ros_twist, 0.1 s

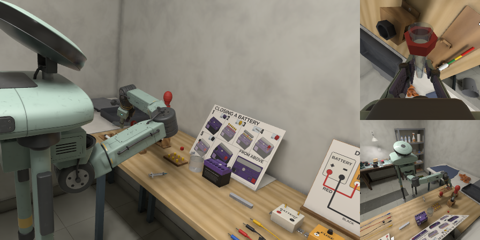R 658 467 104, 21 48 -85, -78 -45 -44, 24. Base. Camera -48 -782 647, 63 71 -32, 77 -63 13

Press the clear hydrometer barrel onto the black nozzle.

twist: {linear: {x: 0.032, y: 0.004, z: 0.047}, angular: {x: -0.21, y: -0.44, z: 0.49}}
gripper: {position: 0.016}
cmd_vel: {linear: {x: 0.000, y: 0.000}, angular: {z: 0.00}}
